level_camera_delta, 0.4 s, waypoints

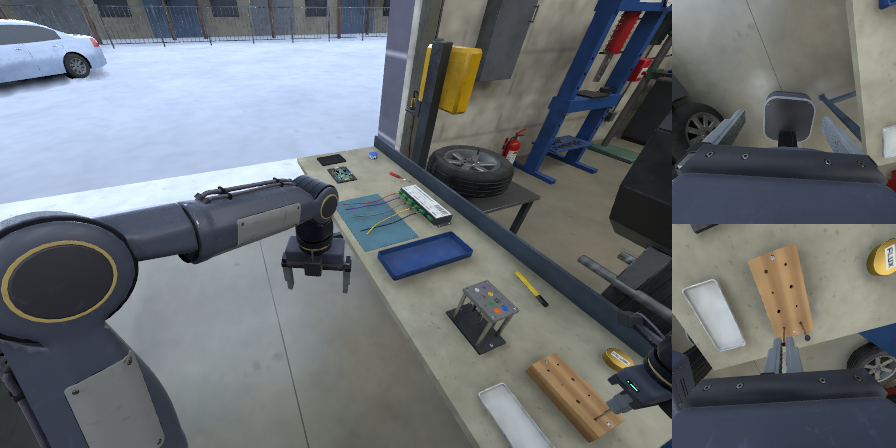R 524 570 186, 0 100 0, 99 0 15, 5. L -40 470 385, 0 100 0, 100 0 -9, 110. Base. Camera 686, 0 62 79, 100 0 0

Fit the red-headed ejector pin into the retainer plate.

R500490499500500500495 L500500500500500500500 B500500500
